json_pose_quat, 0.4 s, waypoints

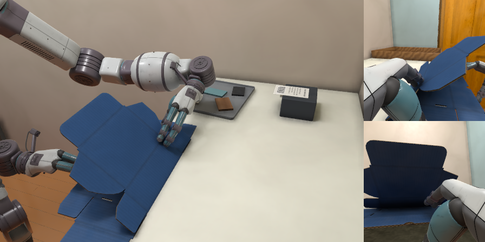R 431 320 799, 49 68 -54, 77 -4 64, 119, tips 21 -14 152, 30 124 155, 6 130 155. L 473 561 843, -15 -63 -76, -77 56 -31, 119, tips 22 15 151, 30 -129 154, 6 -130 155. Base. Camera 1113 105 1370, -65 54 -53, 66 75 -5
{"right": {"position": [0.431, 0.320, 0.799], "rotation": [0.019, -0.543, -0.691, -0.477], "gripper": 0.119, "thumb": [0.021, -0.014, 0.152], "index": [0.030, 0.124, 0.155], "middle": [0.006, 0.130, 0.155]}, "left": {"position": [0.473, 0.561, 0.843], "rotation": [0.209, 0.379, -0.859, 0.275], "gripper": 0.119, "thumb": [0.022, 0.015, 0.151], "index": [0.030, -0.129, 0.154], "middle": [0.006, -0.130, 0.155]}, "base": [0.000, 0.000, 0.000]}

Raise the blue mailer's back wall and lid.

{"right": {"position": [0.451, 0.285, 0.811], "rotation": [0.141, -0.580, -0.617, -0.514], "index": [0.030, 0.129, 0.153], "middle": [0.006, 0.130, 0.154]}, "left": {"position": [0.473, 0.560, 0.830], "rotation": [0.203, 0.372, -0.857, 0.292], "thumb": [0.001, 0.014, 0.148], "index": [0.028, -0.127, 0.154], "middle": [0.006, -0.129, 0.155]}, "base": [0.000, 0.000, -0.001]}
